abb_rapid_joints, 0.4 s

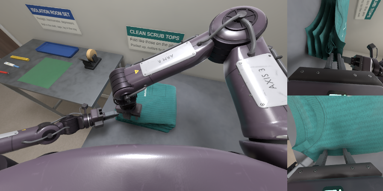R joints 105 -1 -110 108 -66 7 31, 326 67 82, 0 1 -100, -21 -98 -1, 50. L joints 70 91 -126 129 8 25 -47, 336 141 92, 37 -88 -29, 12 -27 96, 12. Torso joints 685. Base. Head 0 57. Camera 123 3 603, 54 0 -84, 0 -100 0
T_ROB_R: MoveAbsJ [104.7,-1.3,-109.7,108.1,-66.2,7.4,30.6], vmax, fine, tool0;
T_ROB_R: g_MoveTo 50.2;
T_ROB_L: MoveAbsJ [70.4,91.2,-125.5,128.5,8.1,24.9,-46.7], vmax, fine, tool0;
T_ROB_L: g_MoveTo 12.1;
Set_torso [685.2];
Set_base [0.0,0.0,0.0];
Set_head [-0.1,57.2];

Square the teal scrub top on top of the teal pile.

T_ROB_R: MoveAbsJ [104.6,-1.3,-109.8,108.0,-66.2,7.4,30.6], vmax, fine, tool0;
T_ROB_L: MoveAbsJ [70.5,92.8,-124.9,128.2,6.9,26.6,-46.7], vmax, fine, tool0;
Set_base [-0.1,-0.1,0.0];
